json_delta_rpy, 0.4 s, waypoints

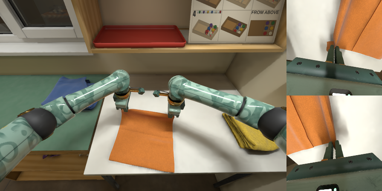R 523 -139 839, 10 -1 -100, 98 -14 10, 9. L 557 91 842, 9 -1 -100, -99 13 -9, 4. Base. Head 0 46. Camera 153 0 1360, 70 0 -72, 0 -100 0

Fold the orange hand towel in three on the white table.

{"right": {"position": {"x": -23.5, "y": 1.8, "z": 14.9}, "rotation": {"roll": -0.8, "pitch": -3.1, "yaw": 0.1}, "grip": 0.05}, "left": {"position": {"x": -24.5, "y": 3.1, "z": 15.7}, "rotation": {"roll": -0.5, "pitch": -3.4, "yaw": 0.5}, "grip": 0.06}, "base": {"forward": 0.0, "left": -0.2, "turn_left": 0.0}}
